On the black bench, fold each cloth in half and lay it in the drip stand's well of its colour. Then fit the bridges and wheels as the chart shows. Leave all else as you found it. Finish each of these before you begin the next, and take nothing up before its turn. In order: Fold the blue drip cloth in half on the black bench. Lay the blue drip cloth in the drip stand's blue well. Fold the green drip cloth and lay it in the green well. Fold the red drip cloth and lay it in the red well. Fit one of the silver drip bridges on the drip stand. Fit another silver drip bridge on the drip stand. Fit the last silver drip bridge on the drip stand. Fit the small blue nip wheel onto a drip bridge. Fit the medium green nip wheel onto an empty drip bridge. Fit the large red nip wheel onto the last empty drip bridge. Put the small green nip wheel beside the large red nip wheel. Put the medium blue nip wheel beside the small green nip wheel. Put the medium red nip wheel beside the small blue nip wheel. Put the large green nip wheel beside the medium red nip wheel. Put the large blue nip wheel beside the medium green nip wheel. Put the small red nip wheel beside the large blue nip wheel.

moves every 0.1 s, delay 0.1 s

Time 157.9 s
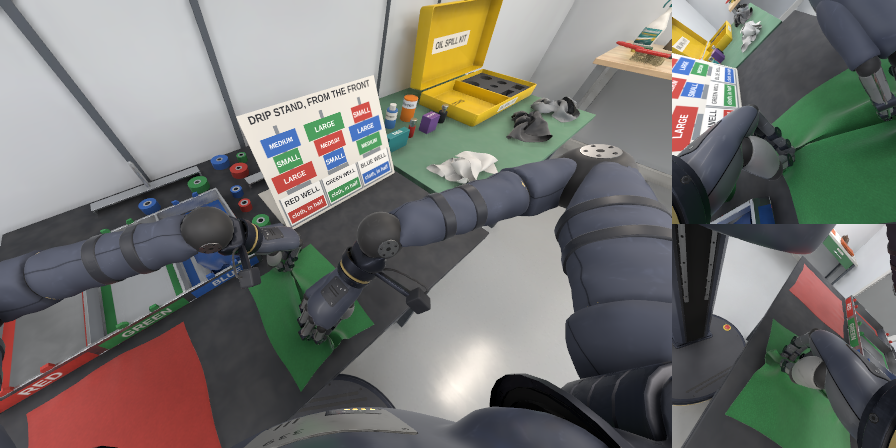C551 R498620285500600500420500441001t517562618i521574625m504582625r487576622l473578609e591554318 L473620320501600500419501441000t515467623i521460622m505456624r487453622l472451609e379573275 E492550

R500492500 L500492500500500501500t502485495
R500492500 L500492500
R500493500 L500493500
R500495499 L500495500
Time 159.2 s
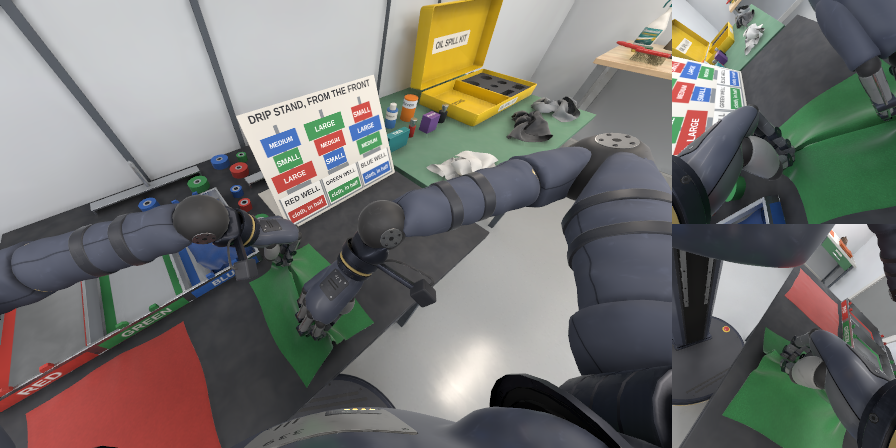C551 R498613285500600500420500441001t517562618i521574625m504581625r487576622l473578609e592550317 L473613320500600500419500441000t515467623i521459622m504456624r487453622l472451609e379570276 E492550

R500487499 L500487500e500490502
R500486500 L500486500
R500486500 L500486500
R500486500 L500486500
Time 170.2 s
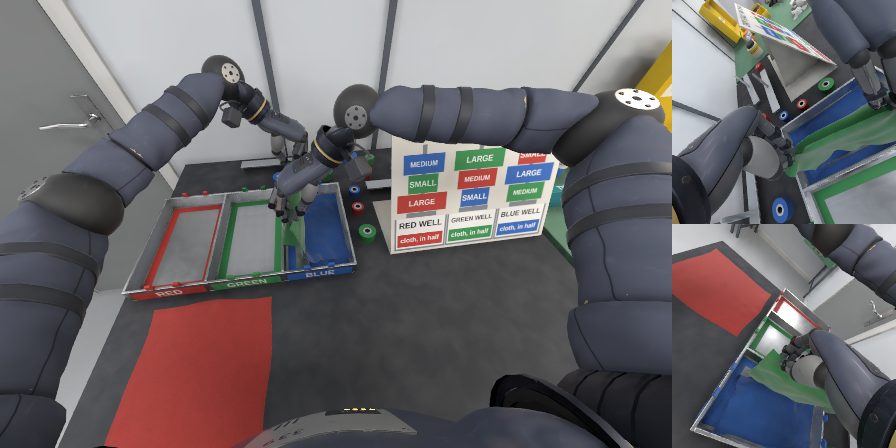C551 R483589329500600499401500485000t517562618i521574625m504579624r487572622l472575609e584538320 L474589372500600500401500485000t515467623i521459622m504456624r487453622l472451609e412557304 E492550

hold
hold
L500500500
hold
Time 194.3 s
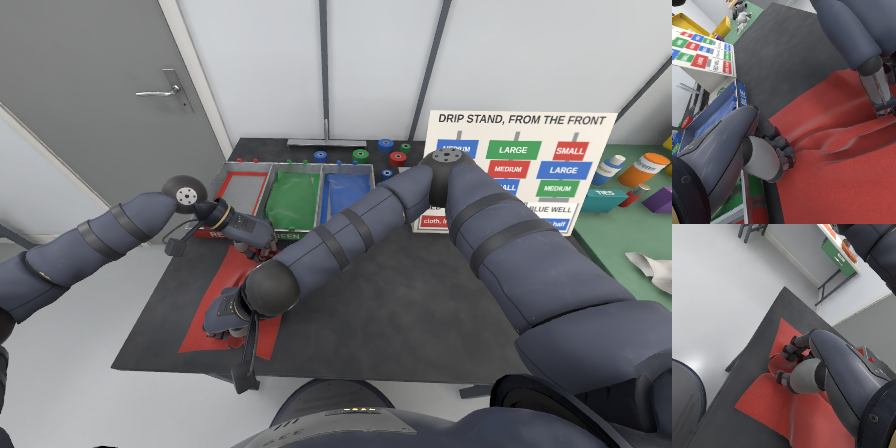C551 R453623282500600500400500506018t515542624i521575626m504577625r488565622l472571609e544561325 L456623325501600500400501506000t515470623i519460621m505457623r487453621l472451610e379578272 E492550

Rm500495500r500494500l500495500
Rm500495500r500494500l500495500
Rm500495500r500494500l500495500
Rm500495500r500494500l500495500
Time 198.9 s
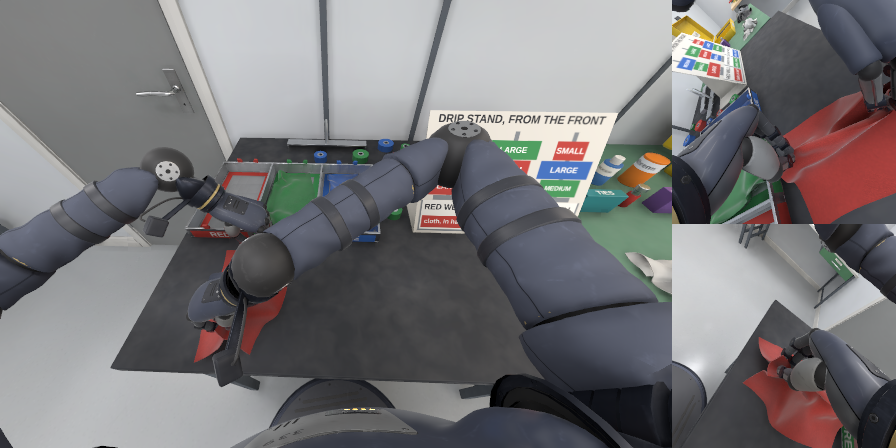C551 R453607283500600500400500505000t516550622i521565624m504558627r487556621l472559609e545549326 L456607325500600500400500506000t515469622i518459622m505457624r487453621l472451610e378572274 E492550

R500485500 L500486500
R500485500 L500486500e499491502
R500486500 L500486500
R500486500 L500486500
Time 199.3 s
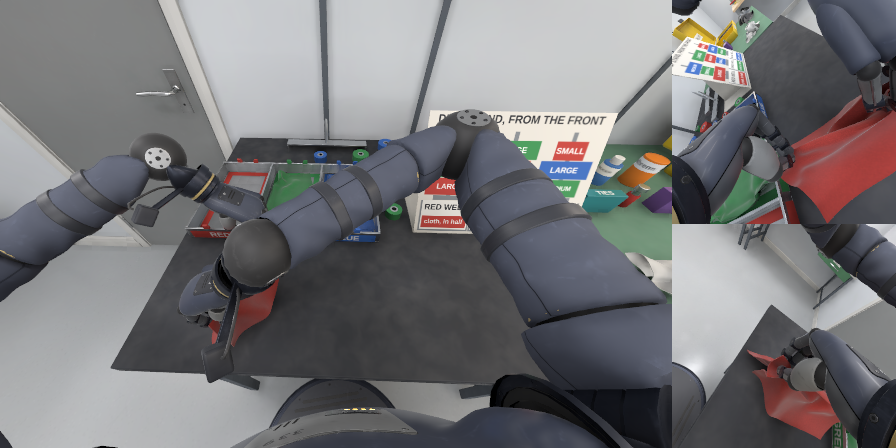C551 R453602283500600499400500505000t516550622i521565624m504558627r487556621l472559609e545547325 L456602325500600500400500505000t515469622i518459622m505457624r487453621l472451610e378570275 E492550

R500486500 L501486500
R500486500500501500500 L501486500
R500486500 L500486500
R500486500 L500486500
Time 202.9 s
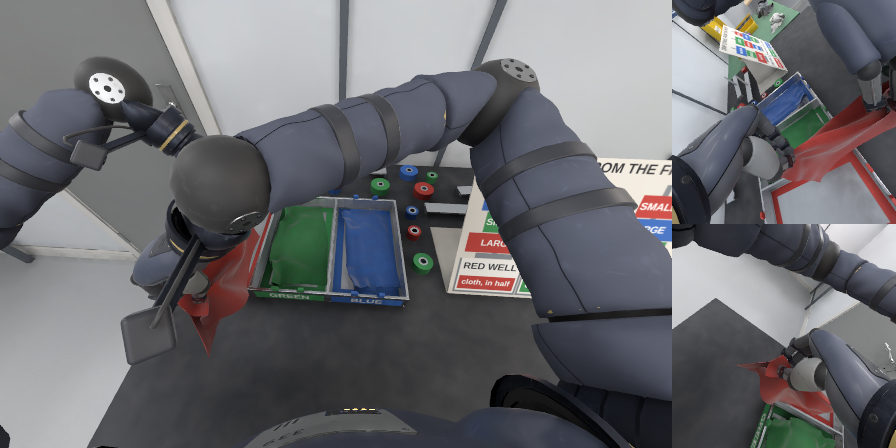C551 R453579282500600500400500506000t516550622i521565624m504558627r487556621l472559609e547531322 L456579324500600500400500506000t515469622i518459622m505457624r487453621l472451610e380560278 E492550

hold
hold
hold
hold
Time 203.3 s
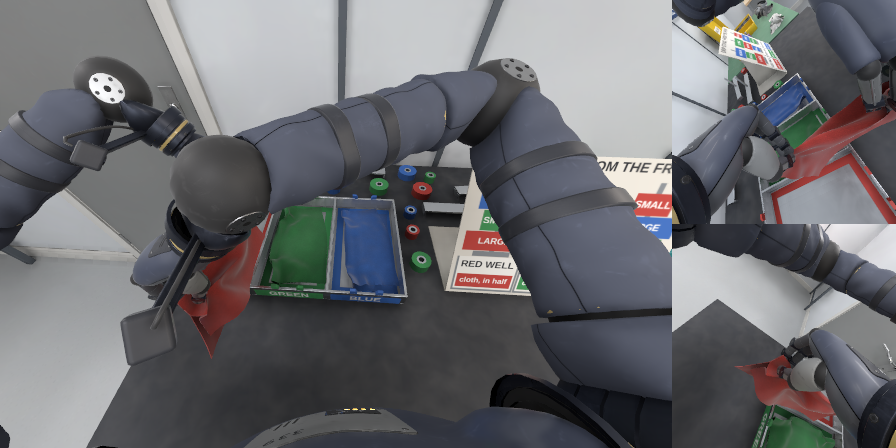C551 R453579283500600500400500506000t516550622i521565624m504558627r487556621l472559609e547531323 L456578324500600500400500506000t515469622i518459622m505457624r487453621l472451610e380560279 E492550

hold
hold
hold
hold
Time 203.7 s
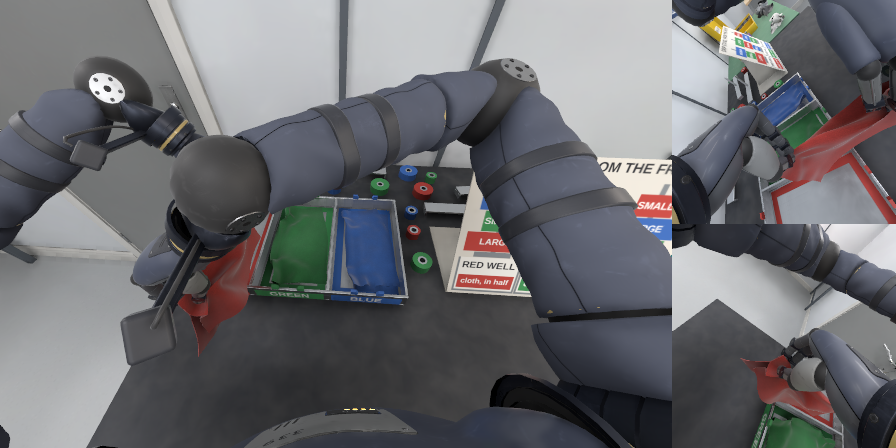C551 R453578283500600500400500506000t516550622i521565624m504558627r487556621l472559609e546531323 L456578325500600500400500506000t515469622i518459622m505457624r487453621l472451610e379560280 E492550

B500500500
hold
hold
hold
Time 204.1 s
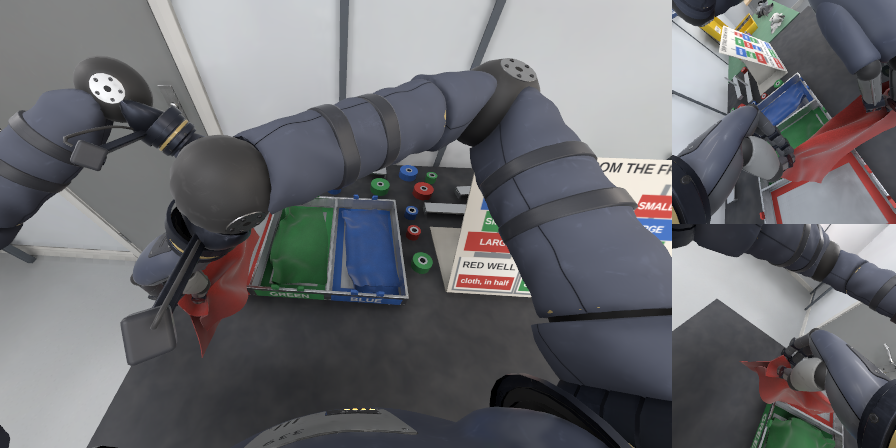C551 R453578283500600500400500506000t516550622i521565624m504558627r487556621l472559609e546531323 L456578325500600500400500506000t515469622i518459622m505457624r487453621l472451610e379560280 E492550

hold
hold
hold
hold
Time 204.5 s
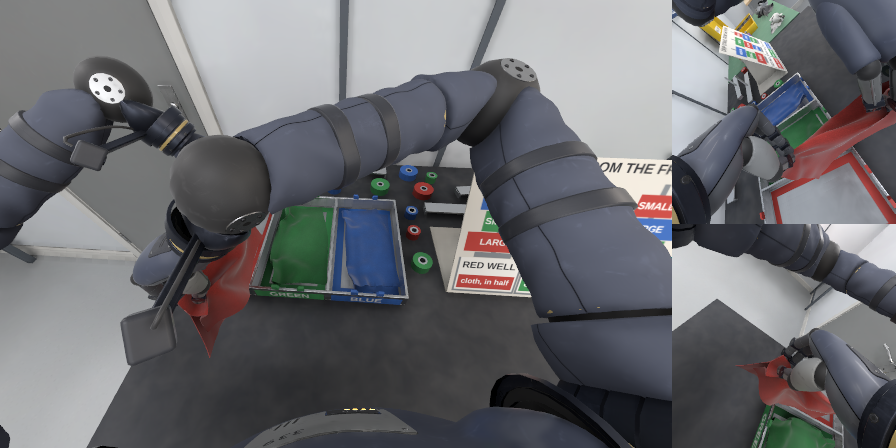C551 R453578283500600500400500506000t516550622i521565624m504558627r487556621l472559609e546531323 L456578324500600500400500506000t515469622i518459622m505457624r487453621l472451610e380560279 E492550

hold
hold
hold
hold
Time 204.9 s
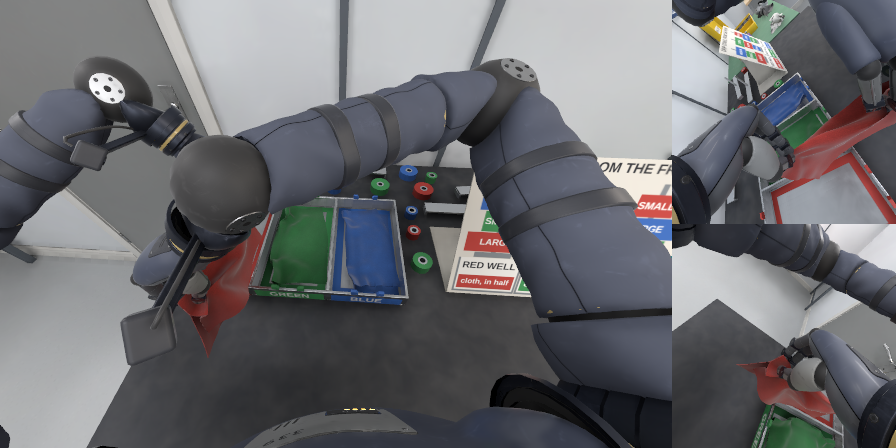C551 R453578283500600500400500506000t516550622i521565624m504558627r487556621l472559609e546531323 L456578324500600500400500506000t515469622i518459622m505457624r487453621l472451610e379560279 E492550

hold
hold
hold
hold
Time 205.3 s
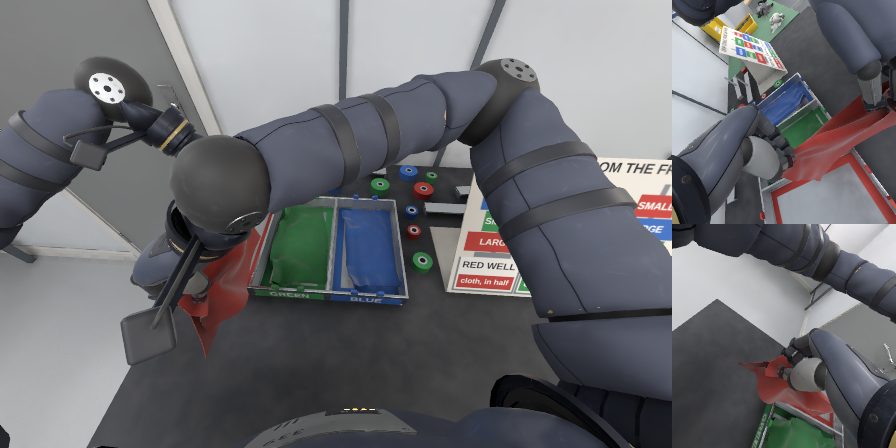C551 R453578283500600500400500506000t516550622i521565624m504558627r487556621l472559609e546531323 L456578324500600500400500506000t515469622i518459622m505457624r487453621l472451610e380560279 E492550

hold
hold
hold
hold
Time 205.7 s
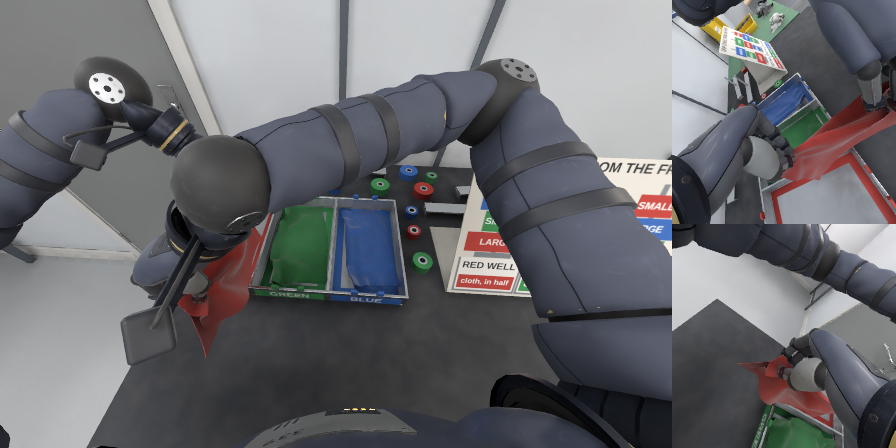C551 R453578283500600500400500506000t516550622i521565624m504558627r487556621l472559609e546531323 L456578324500600500400500506000t515469622i518459622m505457624r487453621l472451610e379560279 E492550

hold
hold
hold
R503500506 L503500506
R506500513 L506500513
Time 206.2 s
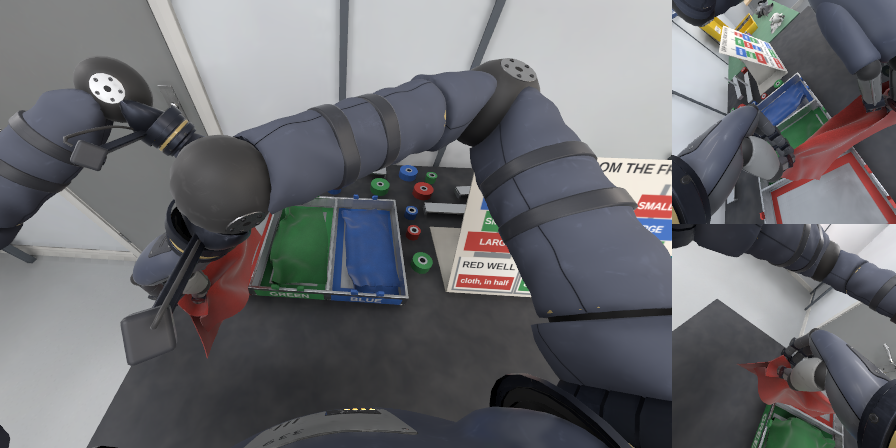C551 R453578284500600500400500506000t516550622i521565624m504558627r487556621l472559609e548532324 L457578326500600500400500506000t515469622i518459622m505457624r487453621l472451610e380560281 E492550

R509500521 L509500521
R511500525 L511500527
R511501526 L511500528
R510501525 L511500526
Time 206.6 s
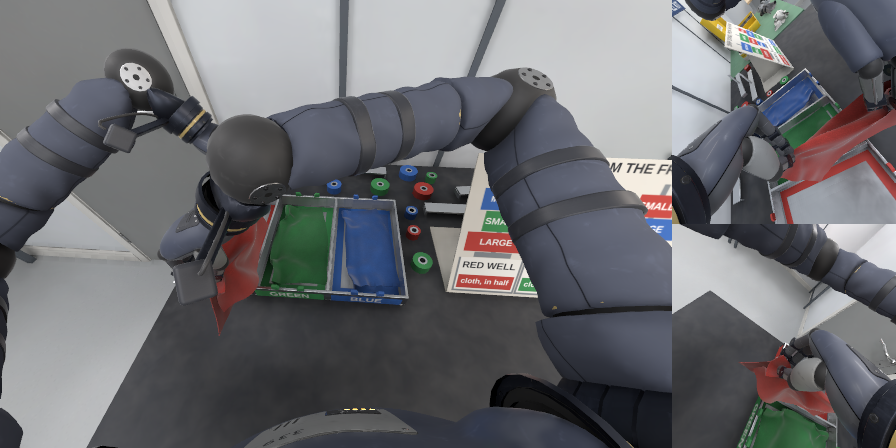C551 R457579293500600500400500506000t516550622i521565624m504558627r487556621l472559609e555535324 L460578336500600500400500506000t515468622i518459622m505457624r487453621l472451610e387560288 E492550

R509501524 L510500524
R509501523 L509500523
R509501522 L509500523
R508501521 L509500522
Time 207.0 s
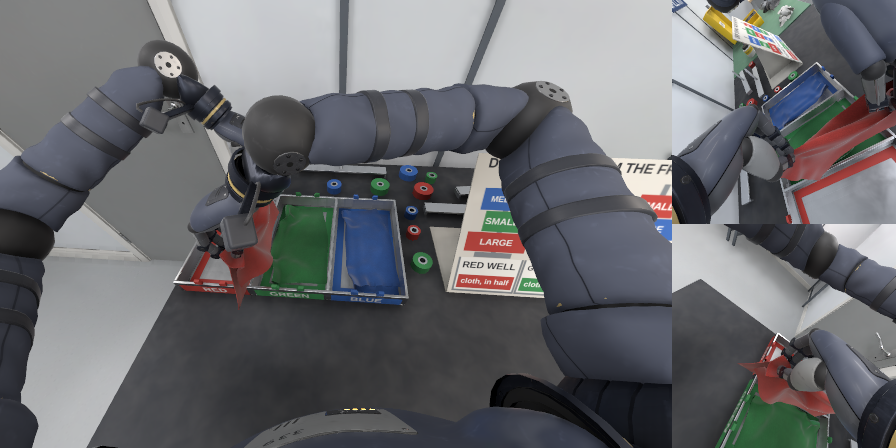C551 R461579304500600500400500506000t516550622i521565624m504558627r487556621l472559609e563538325 L465579346500600500400500506000t515468622i518459622m505457624r487453621l472451610e395559295 E492550

R508501519 L508500520
R507502518500501500500 L507500518t502490497
R506502517e509501499 L507500516e513493509
R506502516 L507501515
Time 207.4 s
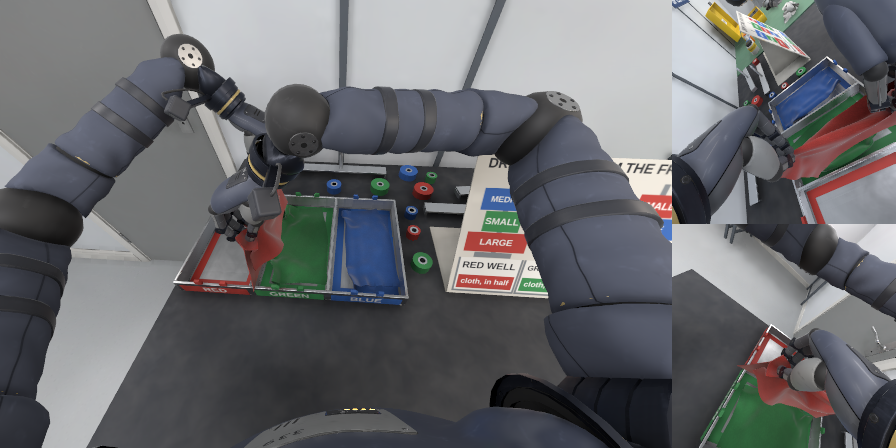C551 R464580312500600500400500507000t516550622i521565624m504558627r487556621l472559609e567540324 L468579355500600500400500506000t515468622i518459622m505457624r487453621l472451610e402557299 E492550

R505502514 L506500514
R505503512 L505501512
R504503511 L505500510500501500500
R503503509 L504500509
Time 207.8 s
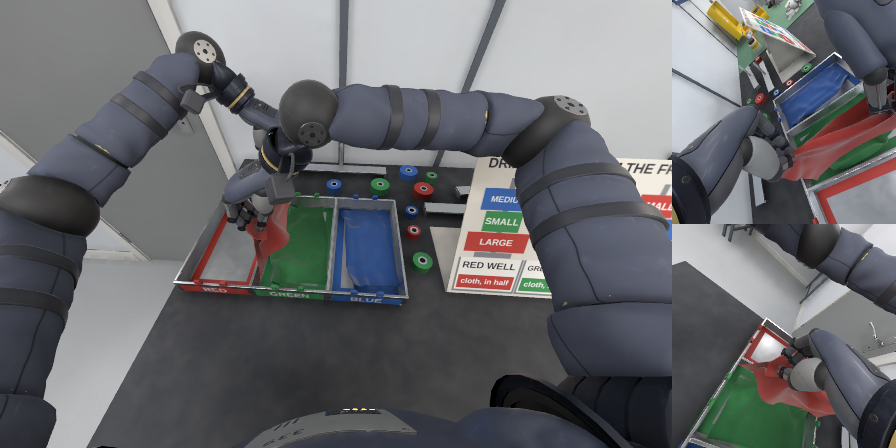C551 R467581318500600500400500507000t516550622i521565624m504558627r487556621l472559609e570542324 L470579360500600500400500507000t515468622i518459622m505457624r487453621l472451610e408555302 E492550

R502503507 L503501507
R502503506 L503501505
R501504505 L502501502
R501506503 L501502501
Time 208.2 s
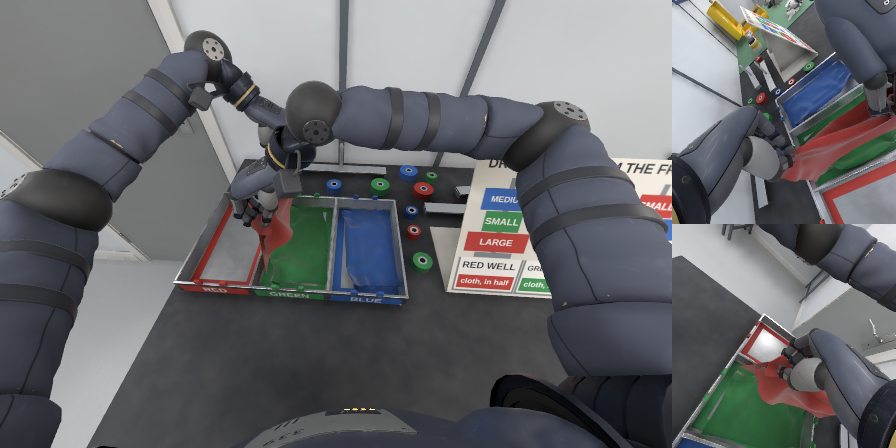C551 R467583321500600500400500507000t516550622i521565624m504558627r487556621l472559609e571544324 L472579363500600500400500507000t515468622i518459622m505457624r487453621l472451610e410555304 E492550

R500510502 L501505501
R500514501 L501508500
R500518502 L501511500
R500520502 L500513500
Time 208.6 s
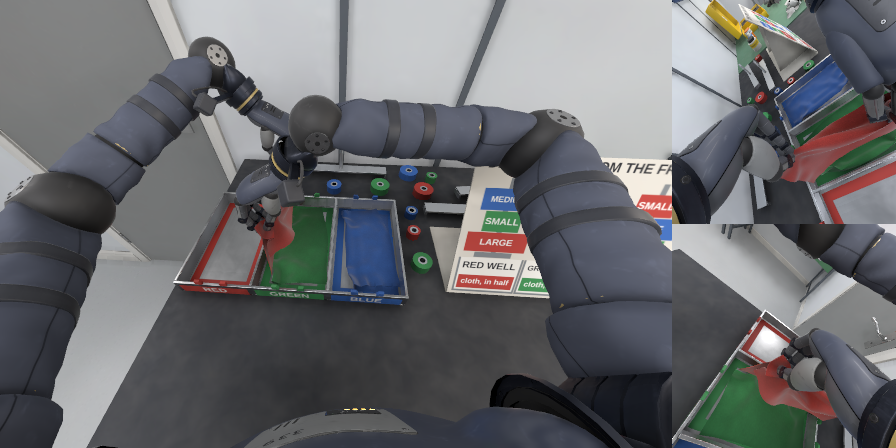C551 R467588321500600500400500507000t516550622i521565624m504558627r487556621l472559609e571546324 L472582363500600500400500507000t515468622i518459622m505457624r487453621l472451610e410556304 E492550

R499520501 L500513500
R499518500 L500511500
R499514500 L500508500
R500509500e499502500 L500506500
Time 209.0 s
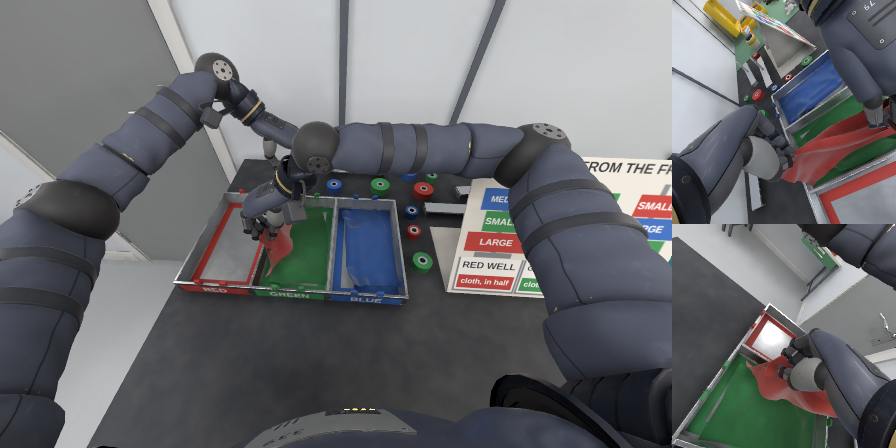C551 R467596322500600500400500507000t516550622i521565624m504558627r487556621l472559609e571551325 L472587363500600500400500507000t515468622i518459622m505457624r487453621l472451610e410559303 E492550

R500504500e500500500
Re499500500
hold
hold
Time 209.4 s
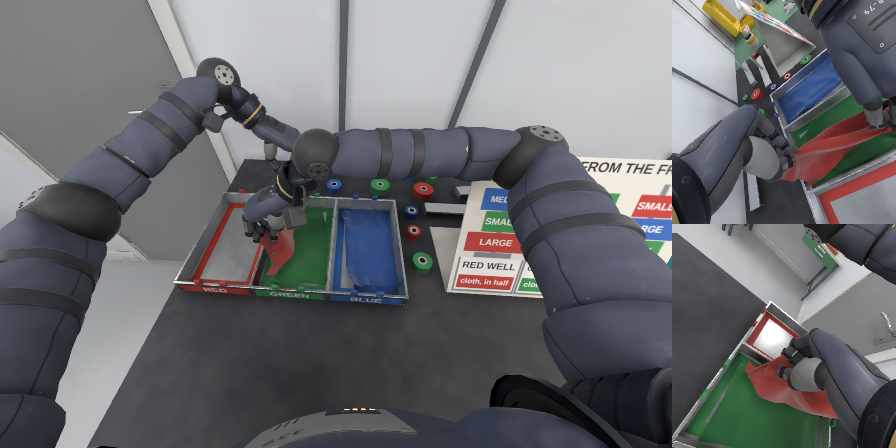C551 R467598322500600500400500507000t516550622i521565624m504558627r487556621l472559609e571552325 L472589363500600500400500507000t515468622i518459622m505457624r487453621l472451610e410560303 E492550

R500500499
hold
hold
hold
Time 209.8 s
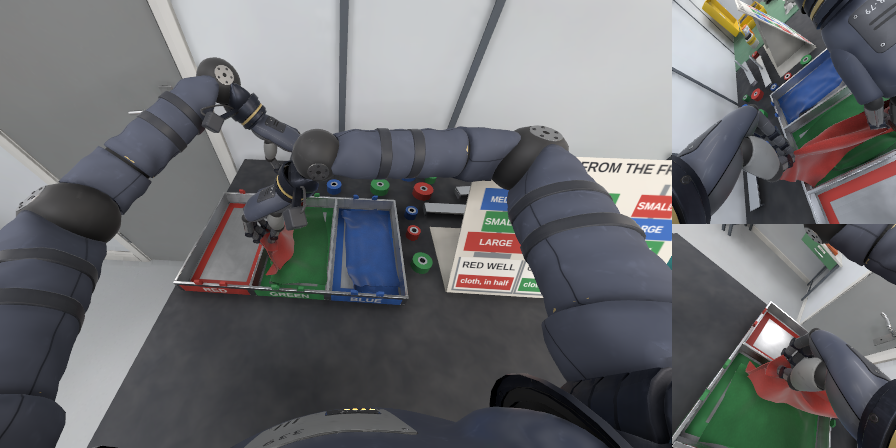C551 R467598322500600500400500507000t516550622i521565624m504558627r487556621l472559609e571552325 L472589363500600500400500507000t515468622i518459622m505457624r487453621l472451610e410560303 E492550

R497499499 L497500499
R494498498 L494500498
R490497497 L490501498
R488497496 L487502497
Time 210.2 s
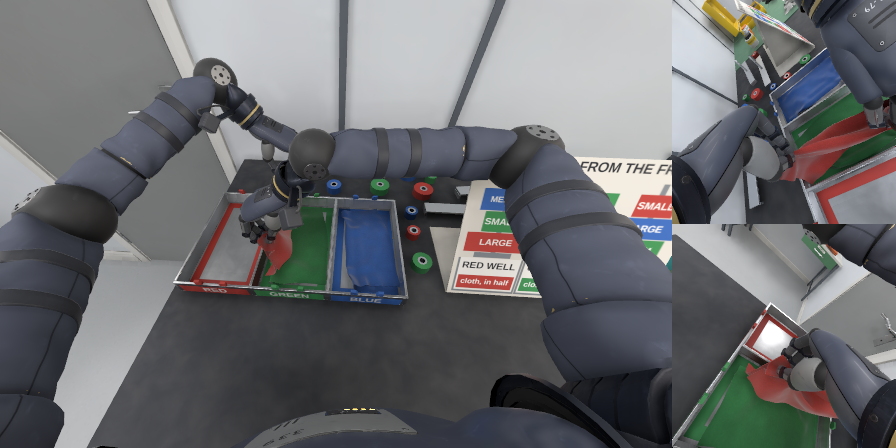C551 R465597321500600500400500507000t516550622i521565624m504558627r487556621l472559609e568551325 L470589363500600500400500507000t515468622i518459622m505457624r487453621l472451610e408561302 E492550

R488498497 L486503497
R488499498 L486504498
R488500498 L487505499
R489502498 L488505499
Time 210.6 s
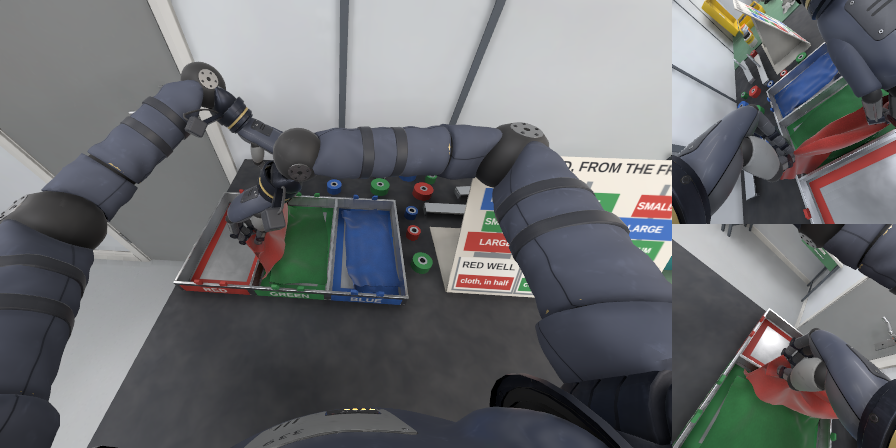C551 R459597320500600500400500507000t516550622i521565624m504558627r487556621l472559609e563551326 L464591362500600500400500507000t515468622i518459622m505457624r487453621l472451610e404562300 E492550

R489504499 L488506499e492499496
R489506499e490501501 L488507500
R490507499e490501501 L488507500
R491507500e491502501 L488509500
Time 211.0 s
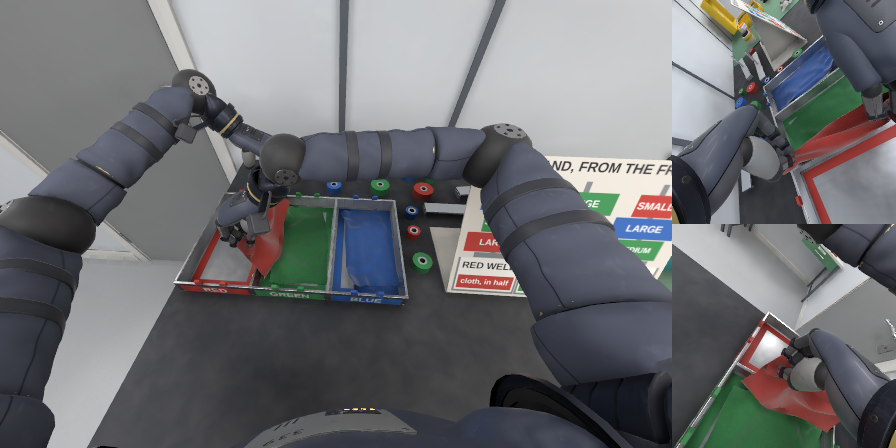C551 R455599320500600500400500507000t516550622i521565624m504558627r487556621l472559609e558552326 L459594362500600500400500507000t515468622i518459622m505457624r487453621l472451610e401562298 E492550

R491508500500500501500e492503501 L488509500
R491507500500500502500e494505500 L489508500500500501500
R491507499500500503500 L490508500500500502500
R492508499500500503500 L490509500500500502500
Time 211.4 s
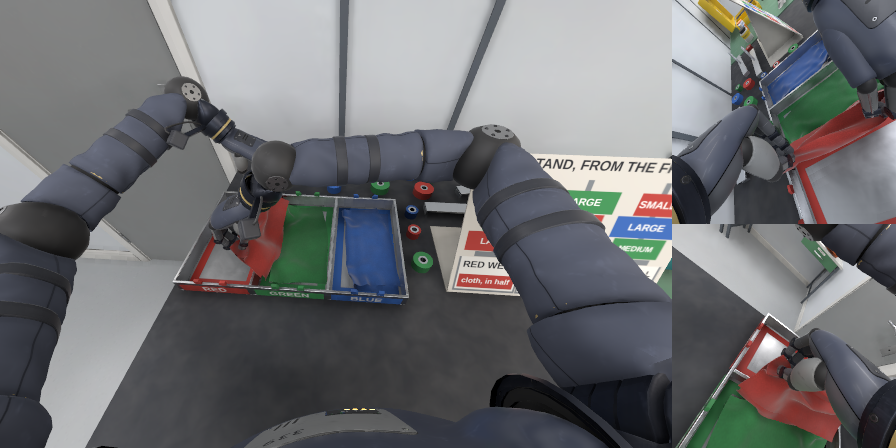C551 R450601320498600500400498507000t516551622i521565624m504558627r487556621l472559609e555553326 L453596362498600500400498507000t515468622i518459622m505457624r487453621l472451610e399563297 E492550

R493508500500500503500 L490510500500500502500
R492509500500500503500 L490510500500500502500
R492509499500500503500 L490510500500500502500
R492508500501500503500 L491510500500500502500
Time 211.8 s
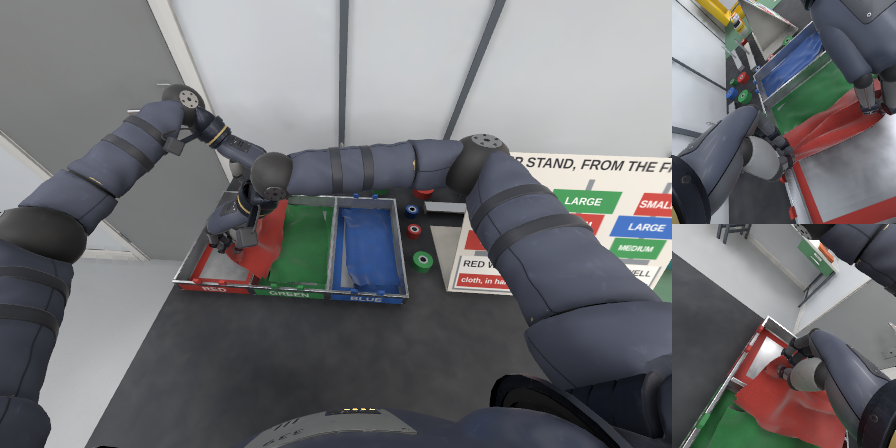C551 R447605320493600500400493507000t516551622i521565624m504558627r487556621l472559609e554557326 L449601362496600500400496507000t515468622i518459622m505457624r487453621l472451610e398565296 E492550

R492508500501500504500 L491509500500500503500
R492508500500500504500 L490509500501500503500
R492507500500500504500 L490510500501500504500
R492507500501500504500 L491510500500500505500
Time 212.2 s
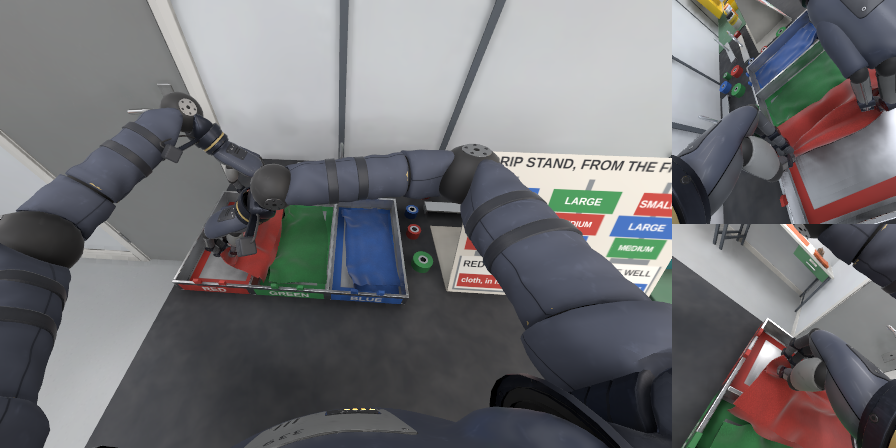C551 R443609320488599500401488507000t516551622i521565624m504558627r487556621l472559609e552561326 L444605362491600501401491507000t515468622i518459622m505457624r487453621l472451610e397566295 E492550

R492507500501500505500 L491510500500500506500
R492507500500500505500 L491510500500500506500
R492507500500500505500 L491509501501500506500
R492507500500500504500 L491509501501500505500
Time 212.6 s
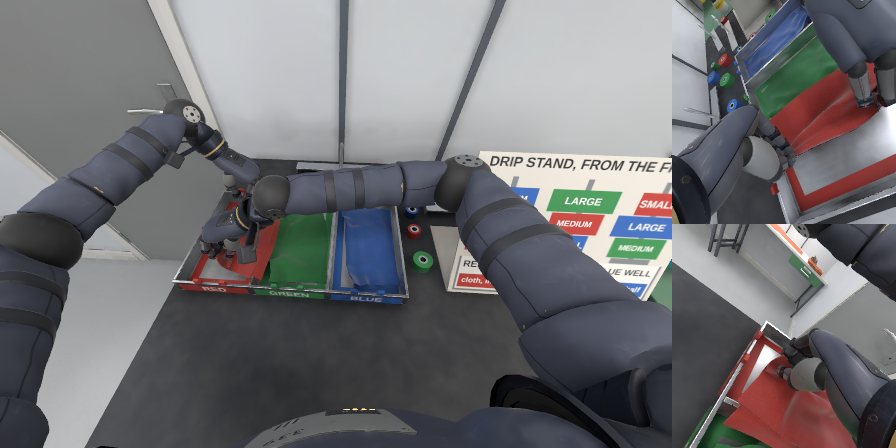C551 R439612320481598501402481507000t516551622i521565624m504558627r487556621l472559609e552565325 L440609362482598501402482507000t515468622i518459622m505457624r487453621l472451610e397566295 E492550

R492507499500500504500 L491510500500500505500
R491507499501500505500 L490510500500500505500e499497499
R491507500501500504500 L490509500501500505500
R492506500500500504500 L491509500501500505500
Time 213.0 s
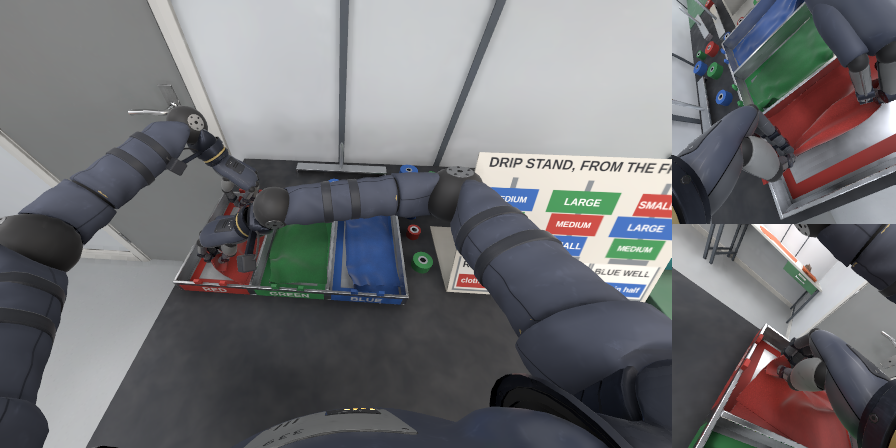C551 R435616320475597502404475506000t516551622i521565624m504558627r487556621l472559609e550570324 L435615362475597502403475507000t515468622i518459622m505457624r487453621l472451610e396566294 E492550

R493506500500500504500 L492509499500500504500
R494505501501500504500 L492506500500500503500
R495504500 L494505500500500502500
R496502500500500501500 L496503500500500502500
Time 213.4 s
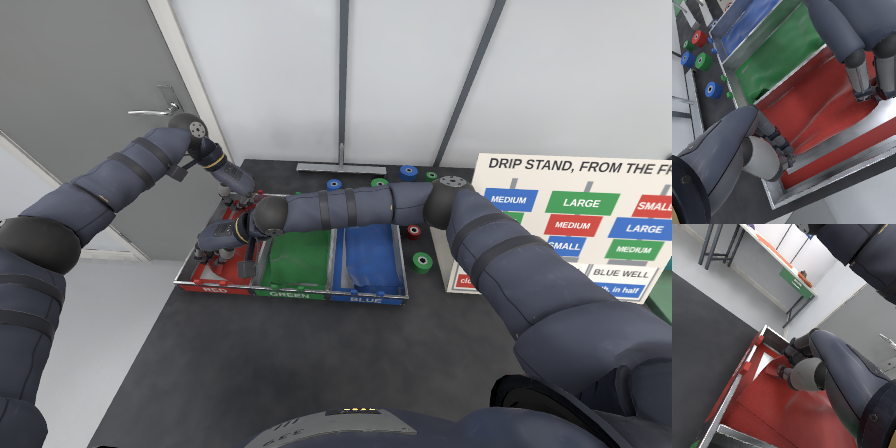C551 R432618320470595502405470506000t516551622i521565624m504558627r487556621l472559609e549574323 L432618362470595502405470507000t515468622i518459622m505457624r487453621l472451610e396567294 E492550

R498501500 L498501500
hold
hold
hold
hold
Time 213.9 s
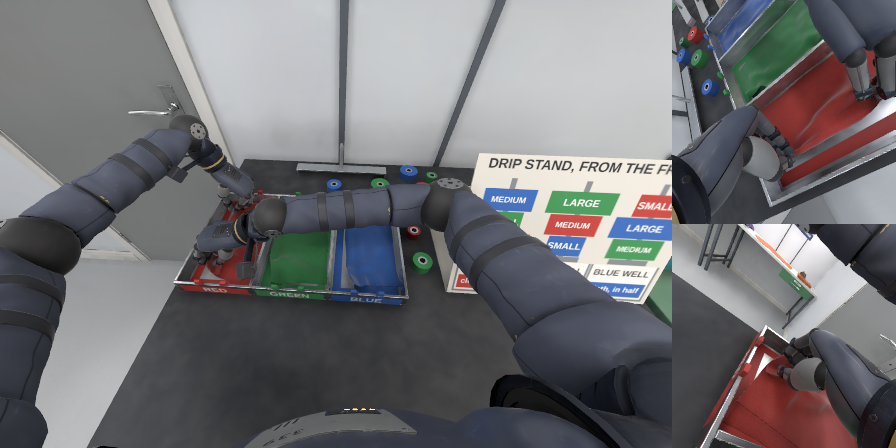C551 R431618320470595502405469506000t516551622i521565624m504558627r487556621l472559609e549574323 L431618362469595502405469507000t515468622i518459622m505457624r487453621l472451610e396567294 E492550

L500500500
R499500500 L499501500
R498501500 L499502500
R498503499 L498503500
R497503500 L497503500
R497503500 L496503500
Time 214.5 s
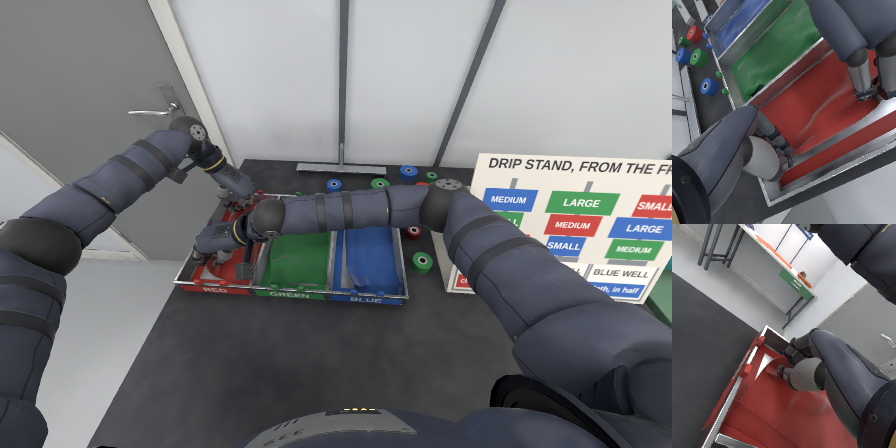C551 R430619320470595502405470506000t516551622i521565624m504558627r487556621l472559609e548575323 L430619362469595502405469507000t515468622i518459622m505457624r487453621l472451610e396567293 E492550

R497503500 L497503500
L498502500
R499501500 L499501500
hold
